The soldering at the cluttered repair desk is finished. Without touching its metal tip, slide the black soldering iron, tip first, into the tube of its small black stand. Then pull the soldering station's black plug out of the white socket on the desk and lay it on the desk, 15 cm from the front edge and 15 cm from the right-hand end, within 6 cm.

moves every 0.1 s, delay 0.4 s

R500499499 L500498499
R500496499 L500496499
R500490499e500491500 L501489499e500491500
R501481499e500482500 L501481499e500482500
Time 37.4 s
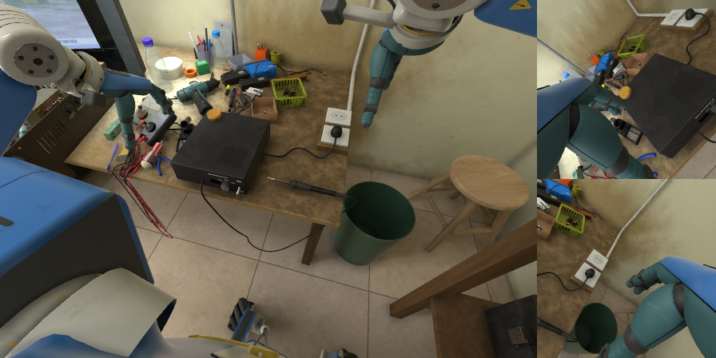C551 R542557335500600500541500591096t515488623i521606624m504606625e605522272 L438583350501600500459500409096t515512623i521394624m504394625e378579279

R501472498e500475500 L501472498e500475501
R501469498e499474500 L500469498e500474502
R500471498e499475500 L500471499e500474502
R500474499e499476501 L500474499e500476501
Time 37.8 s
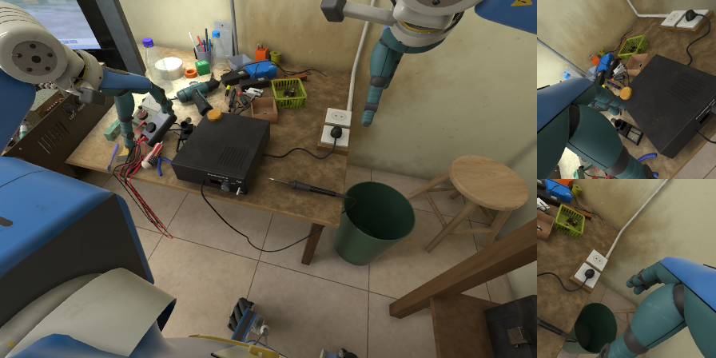C552 R542557335500600500541500591096t515488623i521606624m504606625e605522272 L438582350501600500459500409096t515512623i521394624m504394625e378579279

R500476499e499478501 L501476499e500477500
R500478499e500479501 L501478499e500478499
R501485498e501483501 L501484499e500483497
hold
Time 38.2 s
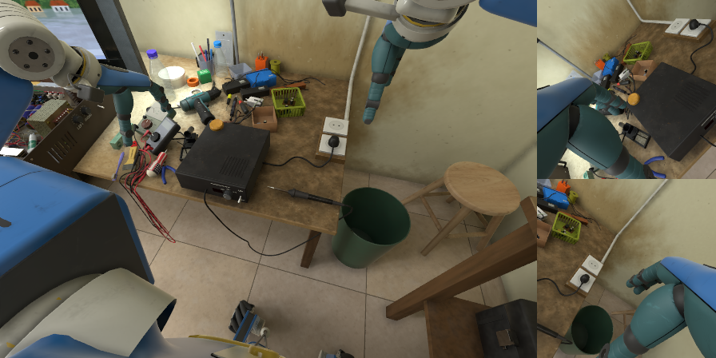C551 R542555335500600500541500591096t515488623i521606624m504606625e604521272 L438581350501600500459500409096t515512623i521394624m504394625e378578280

R501498499
hold
L500498499
hold
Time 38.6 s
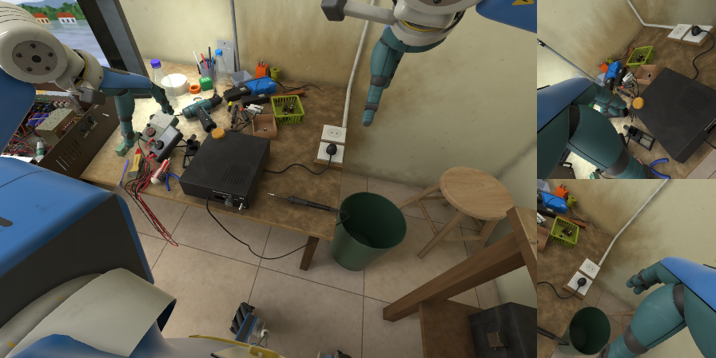C551 R542557335500600500541500591096t515488623i521606624m504606625e605522272 L438583350501600500459500409096t515512623i521394624m504394625e378579279

hold
B504503508
B511508524
B520515543
B526520556
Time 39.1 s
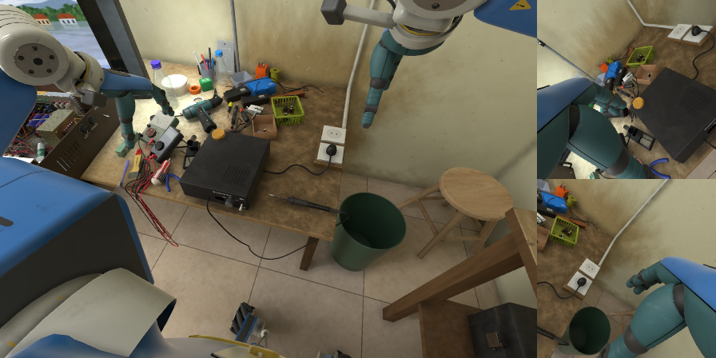C551 R542557335500600500541500591096t515488623i521606624m504606625e605522272 L438583350501600500459500409096t515512623i521394624m504394625e378579279

B529522561
B527520558
B521515546
B512509527
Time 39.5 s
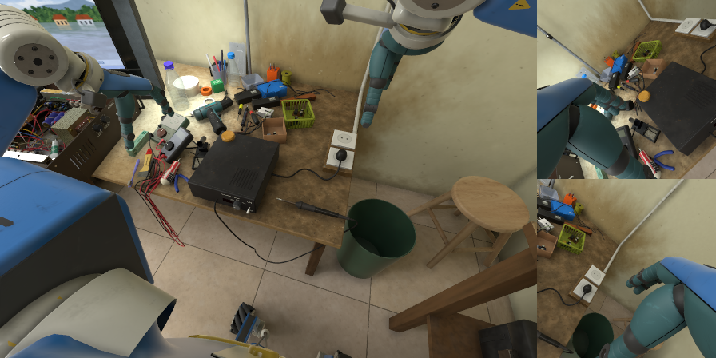C551 R542557336500600500541500591096t515488623i521606624m504606625e602522278 L437582350500600500459500409096t515512623i521394624m504394625e375579280

hold
hold
hold
hold
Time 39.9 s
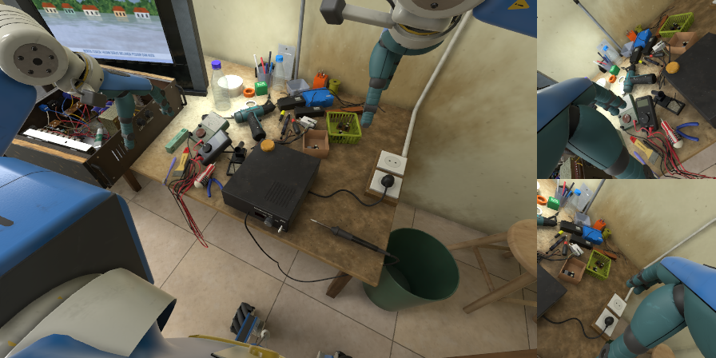C552 R542557335501600499541500591096t515488623i521606624m504606625e605522272 L438583350501600499459500409096t515512623i521394624m504394625e379579278

hold
hold
hold
hold
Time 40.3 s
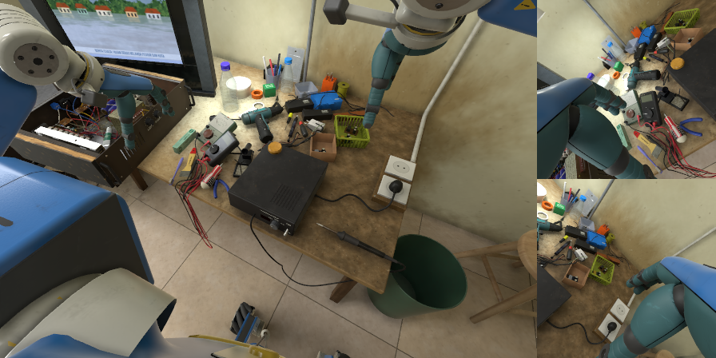C551 R542557335500600500541500591096t515488623i521606624m504606625e605522272 L438582350501600500459500409096t515512623i521394624m504394625e378579280

hold
hold
hold
Li501500500m501500500
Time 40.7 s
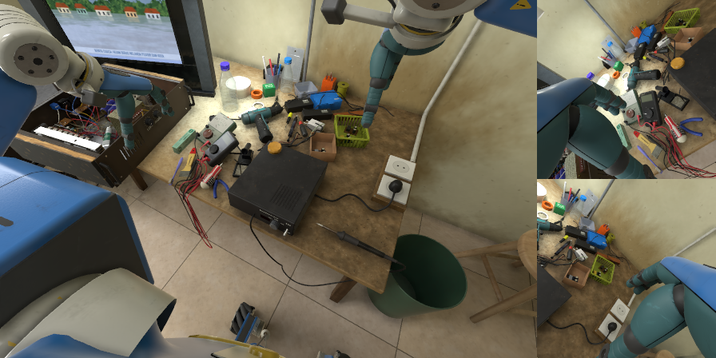C551 R542557335500600500541500591096t515488623i521606624m504606625e605522272 L438583350501600500459500409096t515512623i521394624m504394625e379579279

Li502500500
Li502500500m502500500
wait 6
Ri501500500m501500500
Ri502500500m502500500
Ri502500500
hold
hold
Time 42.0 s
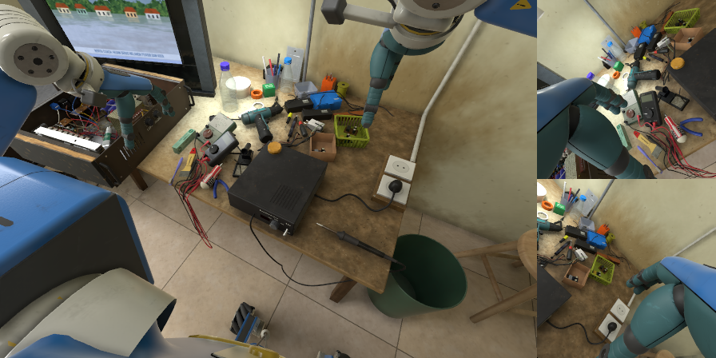C551 R542557335500600500541500591096t515488623i523605624m505606625e605522272 L438583350501600500459500409096t515512623i523394624m506394625e378579279

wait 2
R505506501500502500500t500505501i501493501m500494500 L509502502t500495501i501507501m500506500
R511515504500505500500t500511501i501485501m500488500 L519505505t500489501i501515501m500512500
R520528508500510500500t500514501i500486501m500488500 L534510510t500486501i500514501m500512500
R526537512500513500500t500513500i500489500m500488500 L544514514500501500500t500487500i500511500m500512500
R531543514500515500500t500512500i500490500m500488500 L552518516t500488500i500511500m500512500
R532545514500515500500t500505500i500496500m500490500 L554519517501501500500t500488500i500511500m500512500
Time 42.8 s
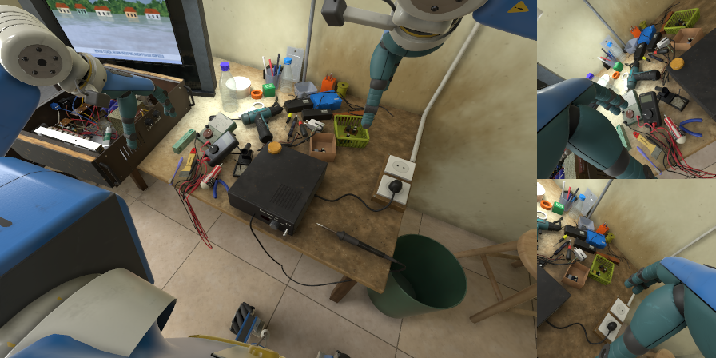C551 R544560336500600500544500590090t515493624i524597626m506600625e606524272 L441584351501600500459500409091t515507624i524403626m506400625e379578281

R533547514500516500500t500506500i500496500m501495500 L555519517501501500500t500488500i500510500m500512500e524496544
R532547514501516500500t500506500 L555518516t500493500i500502500m500503500
R532547515501516500500t501522497i499489499m500492498 L557519511500501499500t502474495i499512498m500511497
R532547515501516500500t500507500i500496500m500495500 L559519505t500496499i500504499m500504499
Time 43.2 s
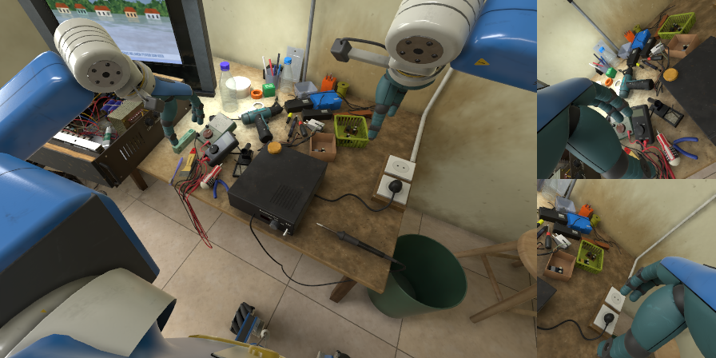C551 R555576342500600499560501580062t515508624i524584626m506585625e608531272 L460591357500600499458499409059t515491624i524418626m506415625e383572295

R532546514500515500500t500495500i500502500m500501500 L559519497501501499500t502477494i499514497m500515496
R532546514500515500500m500504501 L558519490t499511502i500495501m500498502
R532546514500514500500 L556518482501502500500
R532546514501513500500 L554517477
